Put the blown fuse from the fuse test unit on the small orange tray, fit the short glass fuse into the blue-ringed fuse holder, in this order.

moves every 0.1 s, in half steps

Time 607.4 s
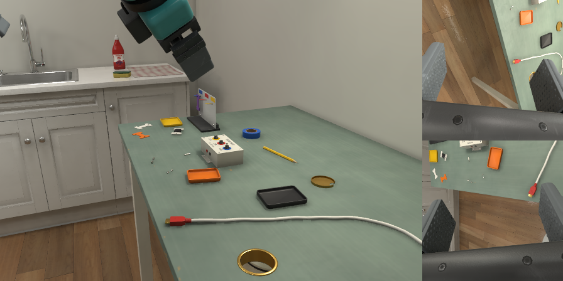C520 R495509378529567568547552429094 L397510424549574545587453483094

hold
R502506508498500500500
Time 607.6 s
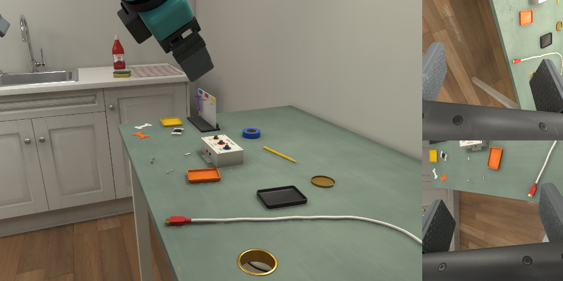C520 R495509378529567568547552429094 L397510424549574545587453483094

R503514520494498498493
R507524538490496494500
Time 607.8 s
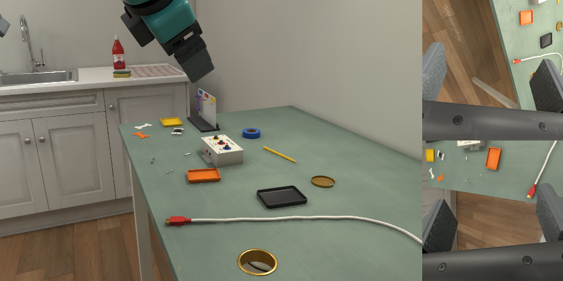C520 R496510380529568567548551428089 L397510424549574545587453483094

R511536554488494492492
R512546570486494492500
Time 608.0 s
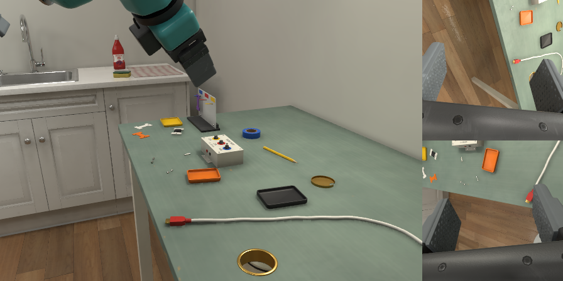C520 R497515388530571564552544427081 L396510424549574545587453483094

R516552580484492490493
R518556588484492488500
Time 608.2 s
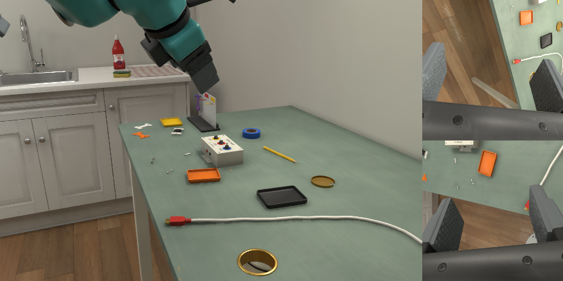C520 R499521397531574560556537426074 L397510424549574545587453483094

R516554586486492488494
R516556588486492488500
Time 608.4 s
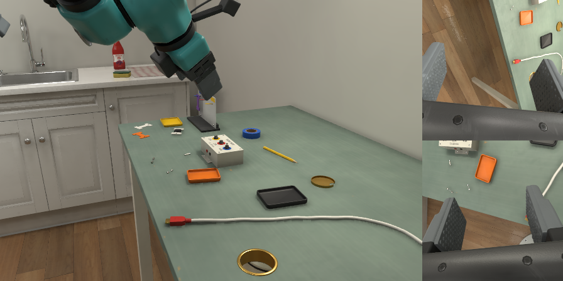C520 R500528407532575557559531426068 L396510424549574545587453483094

R518554586490492486494
R518554588492494486500
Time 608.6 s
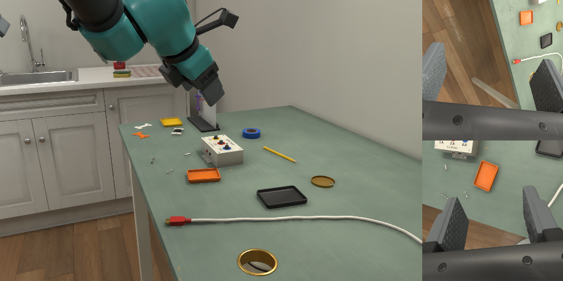C520 R502534416535576555563525426062 L397510424549574545587453483094

R518552586492494486494
R518554590494492484500
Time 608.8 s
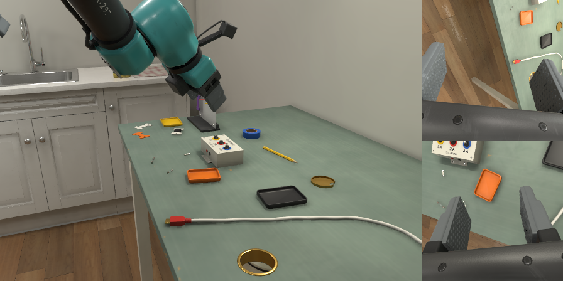C520 R504540426537576553566519427056 L396510424549574546587453483094

R518554588496492484493
R516552588498494486500
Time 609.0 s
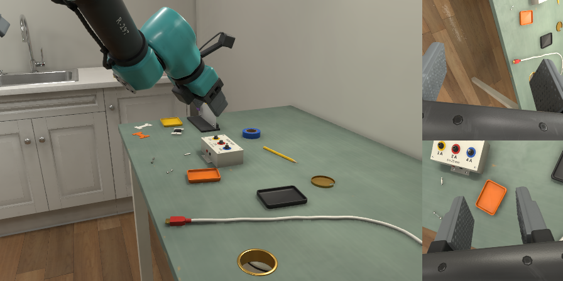C520 R506546436540574553569514429049 L396510424549574545587453483094

R516552588498494484494
R518552588500494484500
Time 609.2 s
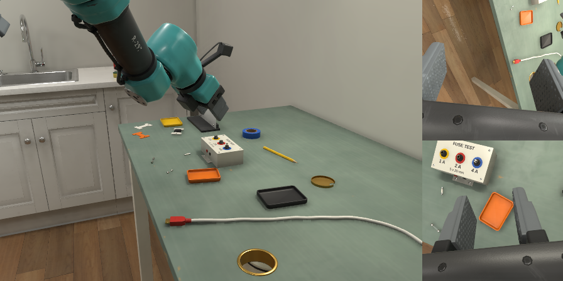C520 R508552445543573553571509430043 L396510424549574545587453483094

R518552590502494484494
R518552590504494482500
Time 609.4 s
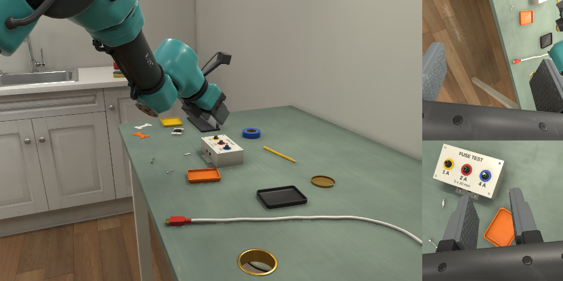C520 R509558455546570555573505432037 L396510424549574545587453483094

R520552591506494482496
R520552579506494486500
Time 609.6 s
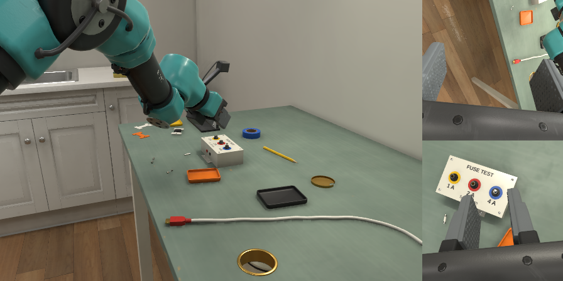C520 R511564465549566557575502434033 L396510424549574545587453483094

R518550560504496490500
R519544542
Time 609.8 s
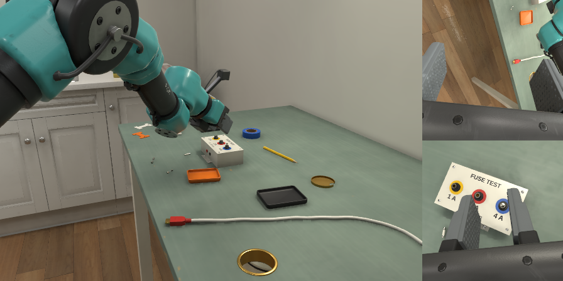C520 R513570471551564558576500435033 L396510424549574545587453483094

R513532522502500498500
R508518508
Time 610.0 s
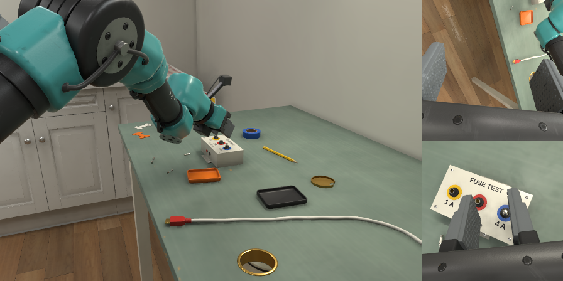C520 R515573472551563559575500434033 L396510424549574545587453483094

hold
R502500500
hold
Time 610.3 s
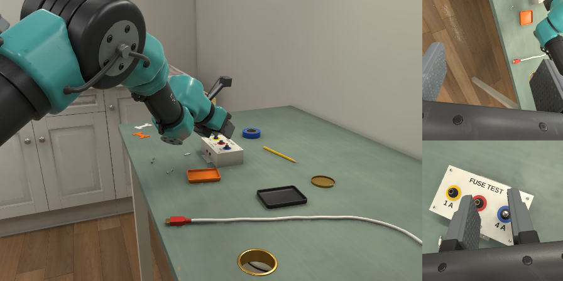C520 R515573473551563559576500434033 L396510424549574545587453483094

R500500500500500500493
R504504498
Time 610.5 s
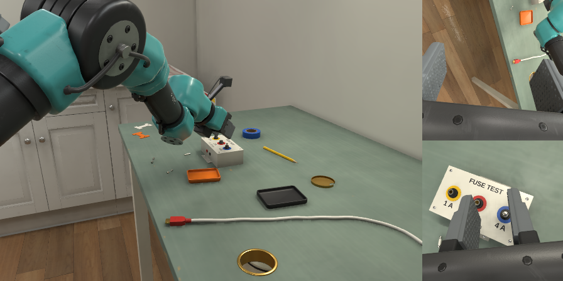C520 R515573473551563559576500434029 L396510424549574545587453483094

R508512496500500500488
R510518494
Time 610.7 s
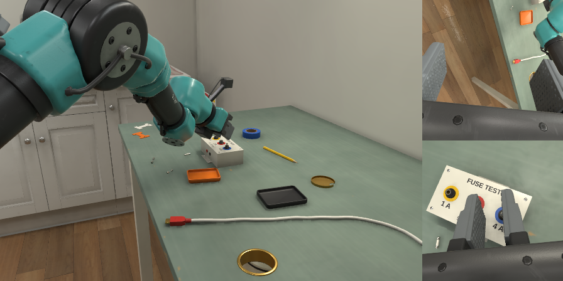C520 R516575472551563559575500434017 L396510424549574545587453483094

R510520496500500500497
R510516498
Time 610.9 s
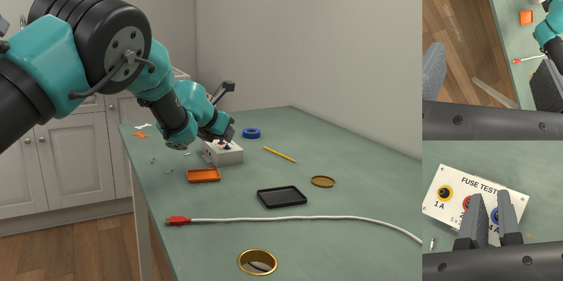C520 R517577472551563559575500434014 L396510424549574545587453483094

R506512500
R502508500
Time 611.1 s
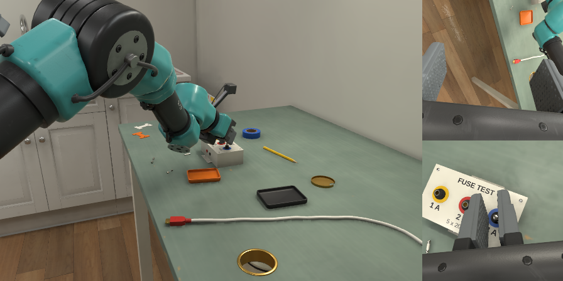C520 R518578472551563559575500434014 L396510424549574545587453483094

hold
hold
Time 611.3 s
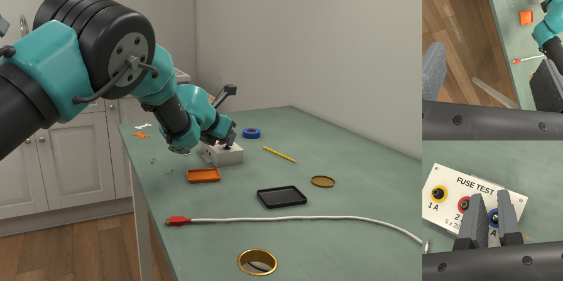C520 R518579472551563559575500434014 L396510424549574545587453483094

R500500500500500500486
hold
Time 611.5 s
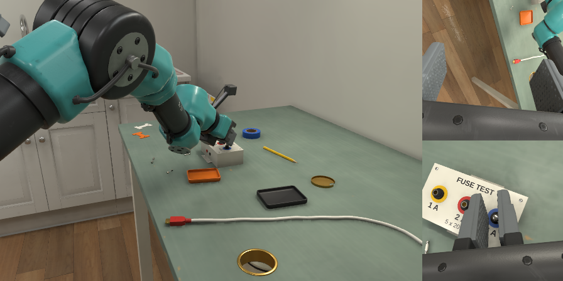C520 R518579472551563559575500434010 L396510424549574545587453483094

hold
hold
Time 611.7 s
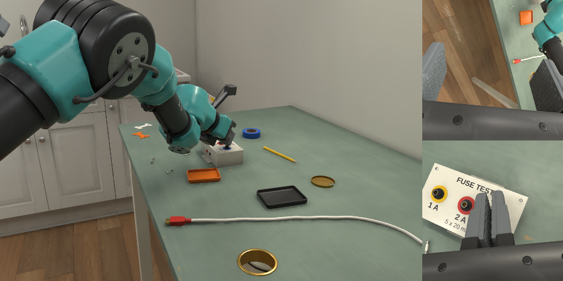C520 R518578472551563559575500434004 L396510424549574545587453483094

hold
hold
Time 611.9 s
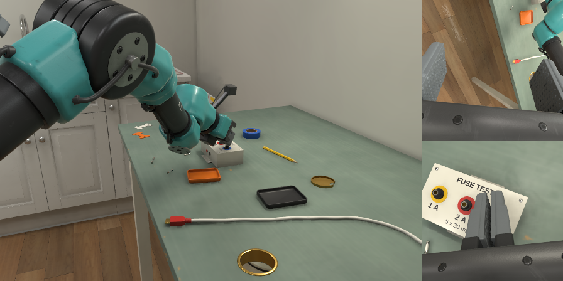C520 R518578472551563559575500434003 L396510424549574545587453483094

hold
hold
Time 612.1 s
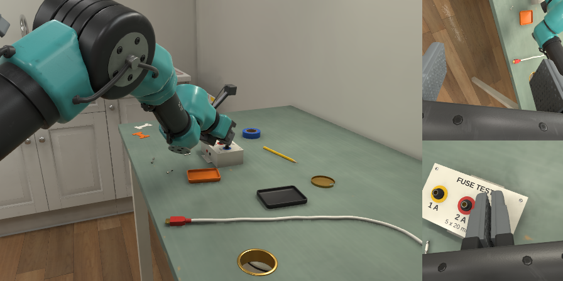C520 R518578472551563559575500434003 L396510424549574545587453483094

R500492500
R500484500
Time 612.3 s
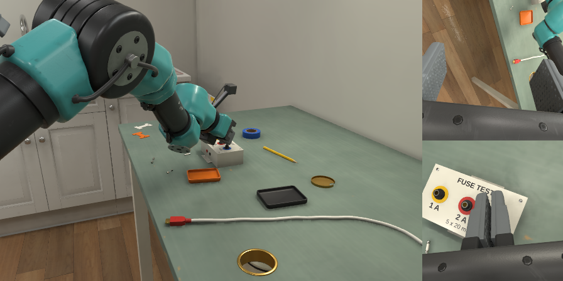C520 R518577472551563559576500434003 L396510424549574545587453483094

R500478500
R500478500498500502500
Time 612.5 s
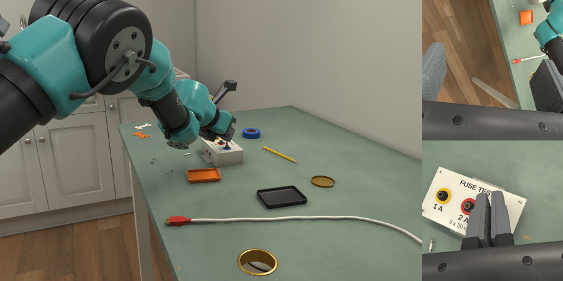C520 R518576472551563559575500434003 L397510424549574545587453483094

R494476492494502504500
R487480480490504508500
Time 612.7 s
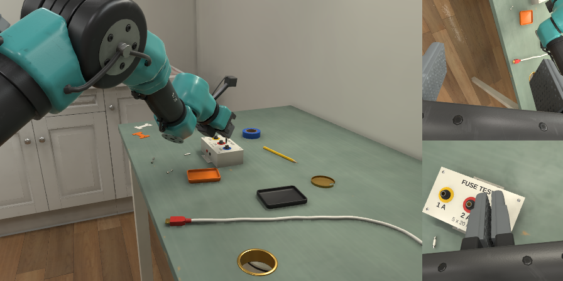C520 R517572471550566557575500434004 L396510424549574545587453483094

R479492467484504516500
R473508457477504521500
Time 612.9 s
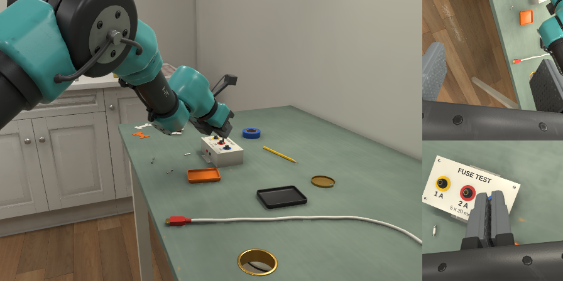C520 R515572468547570553574501433004 L397510424549574545587453483094

R467512449473504523500
R463514447471506525500
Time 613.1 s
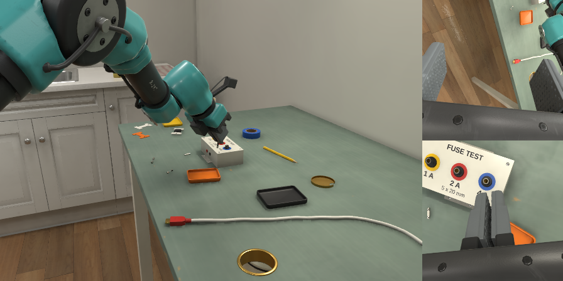C520 R511574461540581544573501432004 L397510424549574545587453483094

R461512445471506525500
R461516447471504525500
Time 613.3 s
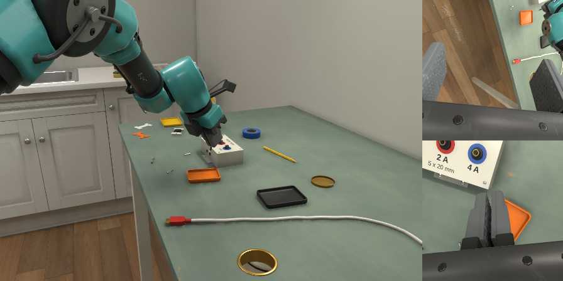C520 R507575455533588535572501430004 L396510424549574545587453483094

R469530457475504521500
R479546469482504516500
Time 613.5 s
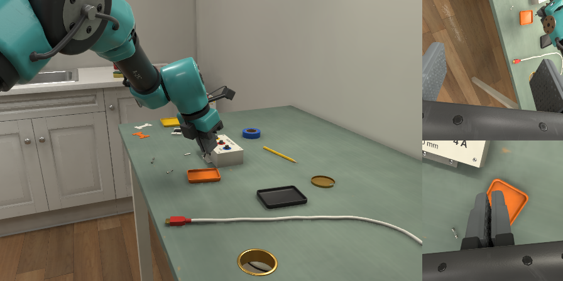C520 R504579451526593527571500429004 L396510424549574545587453483094

R490546484490502510500
R496534494
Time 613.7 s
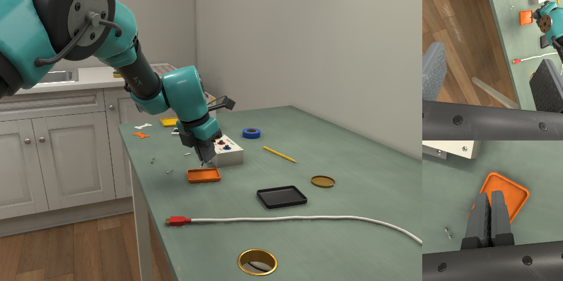C520 R503583450524594524570500429004 L396510424549574545587453483094

R500518500500500500500
hold
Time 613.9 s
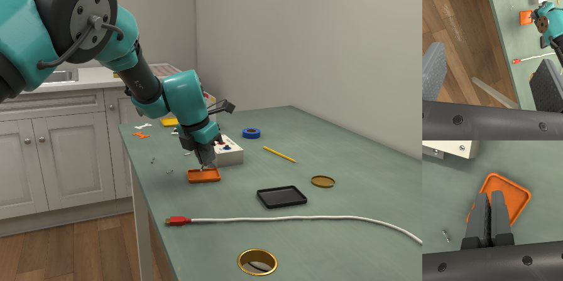C520 R503585450524594524570500429004 L396510424549574545587453483094

hold
R500506500
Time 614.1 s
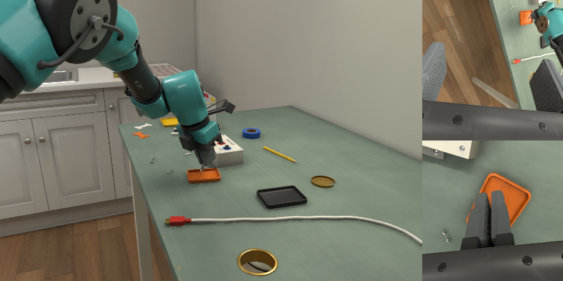C520 R503585450524594524570500429004 L396510424549574545587453483094

R500510500
R500512500
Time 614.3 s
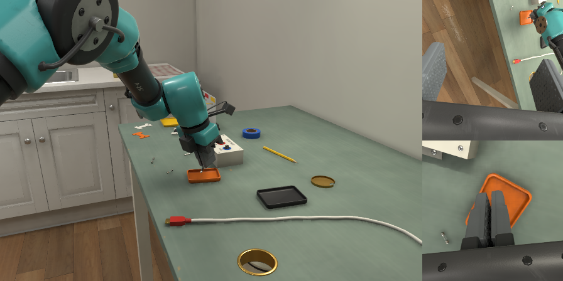C520 R503586450524594524570500429004 L396510424549574545587453483094

R500514500
R500514500
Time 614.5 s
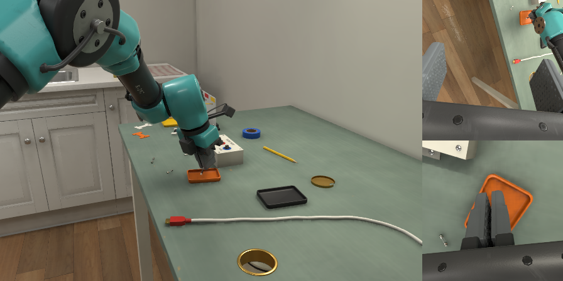C520 R503588450524594524570500429004 L396510424549574545587453483094

R500510500500500500510
R500506500
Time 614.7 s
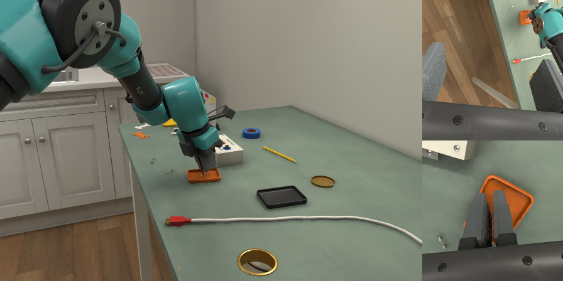C520 R503589450524594524570500429012 L396510424549574545587453483094

hold
hold
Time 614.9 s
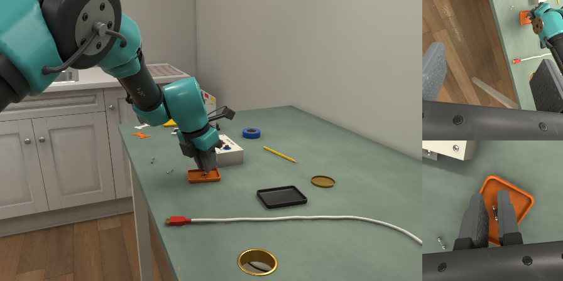C520 R503589450524594524570500429014 L396510424549574545587453483094

hold
hold
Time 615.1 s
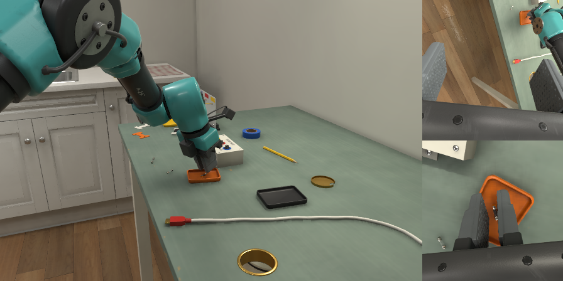C520 R503589450524594524570500429014 L396510424549574545587453483094

R498484500500500500505
R492472504498498502510
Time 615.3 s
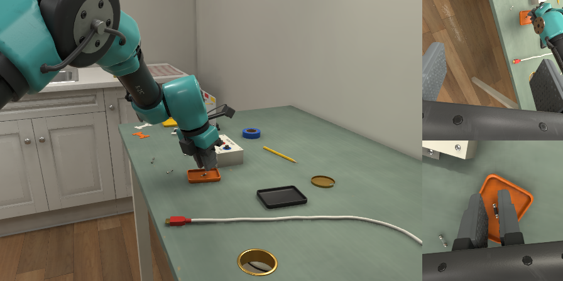C520 R503587450524594524570500429020 L396510424549574545587453483094

R472478513490494508500
R451494525482492516503
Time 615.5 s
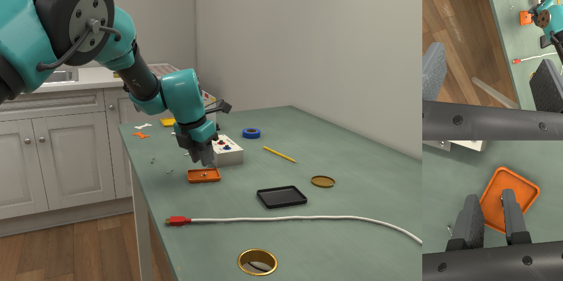C520 R499585452520596520572500431027 L396510424549574545587453483094

R435502532478488519500
R429506534475486521503
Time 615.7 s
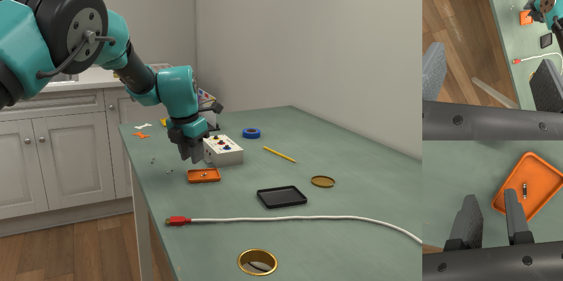C520 R491585455511599512576499435030 L397510424549574545587453483094

R433510532477488521500
R447516525482492518500
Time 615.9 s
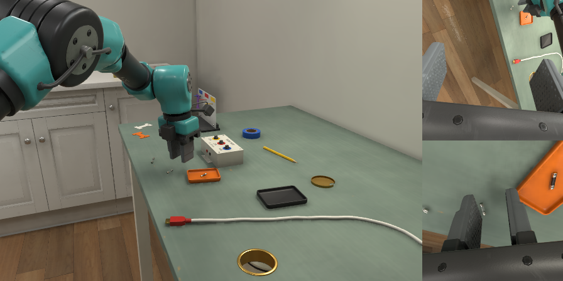C520 R484587459503600505578500438030 L397510424549574545587453483094

R466522517488494510500
R488524506494498504500
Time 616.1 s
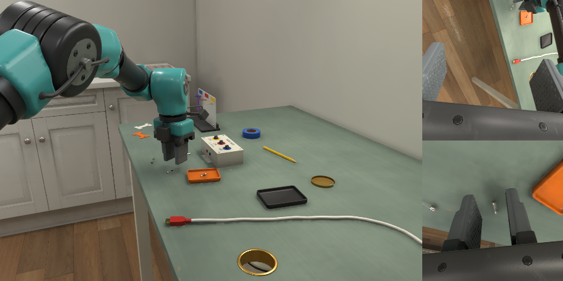C520 R482589460501600501579500439030 L396510424549574545587453483094

R498516502
R500506500
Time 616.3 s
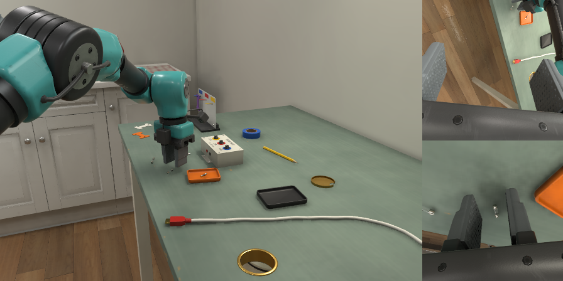C520 R481591460500600500579500439030 L396510424549574545587453483094

hold
hold
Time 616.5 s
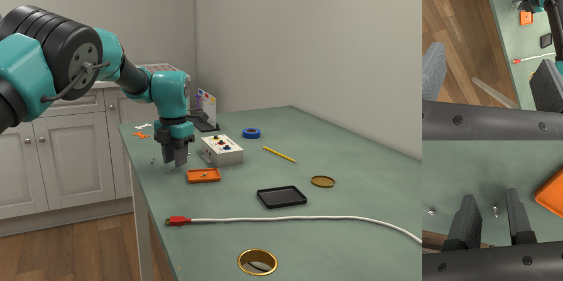C520 R481590460500600500579500439030 L396510424549574545587453483094

R500510500500500500495
R500518500
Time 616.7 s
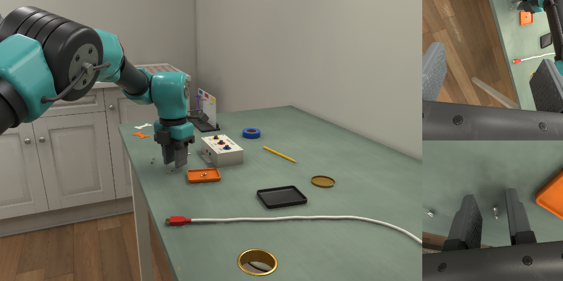C520 R481592460500600500579500439025 L396510424549574545587453483094

R502520500500502500500
R502514500
